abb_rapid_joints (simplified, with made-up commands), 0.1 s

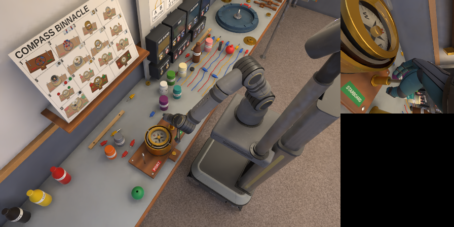R joints -55 25 4 113 -60 57 91, 366 254 89, 3 -42 -91, 100 1 3, 35, tips 13 15 104, 20 63 105, 5 63 105. Torso joints 528. Base. Camera 66 742 1069, 29 -45 -85, -83 -56 1
MoveAbsJ [-55.1,25.2,3.8,113.1,-59.5,57.1,90.8], v10, fine, tool0;
g_MoveTo 34.8;
Set_thumb [12.7,15.4,104.4];
Set_index [19.8,62.6,105.3];
Set_middle [5.4,62.9,105.1];
Set_torso [527.7];
Set_base [0.0,0.0,0.0];

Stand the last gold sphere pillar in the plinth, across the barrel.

MoveAbsJ [-54.3,19.7,4.8,112.0,-56.0,60.8,84.4], v300, fine, tool0;
Set_thumb [12.9,15.5,104.5];
Set_index [19.7,62.7,105.3];
Set_middle [5.3,63.0,105.1];
